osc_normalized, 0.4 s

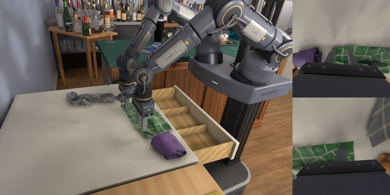R 579 -87 794, 0 0 -100, 0 -100 0, 0. L 585 117 827, 0 0 -100, 0 -100 0, 39. Base. Camera 837 680 1301, -37 -79 -49, -91 41 4

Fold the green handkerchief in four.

[-0.085, 0.037, -0.004, 0.000, 0.000, 0.000, 1.00, 0.000, 0.000, 0.000, 0.000, 0.000, 0.000, 0.30, 0.000, 0.000, 0.000]
